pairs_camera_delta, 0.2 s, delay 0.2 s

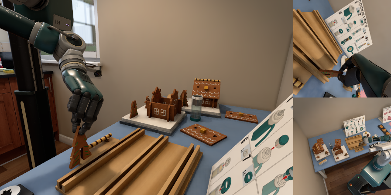R -158 73 384, -22 97 -12, 87 14 -48, 0, tips 15 37 124, 17 55 125, 6 44 68, -10 40 60, -21 40 55. Base. Camera 308, 2 -97 -25

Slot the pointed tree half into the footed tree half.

position x=+23 y=-60 z=+70 rotation rx=+0.5 ry=-19.4 rz=-5.1 thumb thumb_x=+1 thumb_y=+11 thumb_z=-3 index index_x=+2 index_y=-11 index_z=-4 middle middle_x=+0 middle_y=+0 middle_z=-4 ring ring_x=+0 ring_y=+1 ring_z=-3 little little_x=+0 little_y=+1 little_z=-2
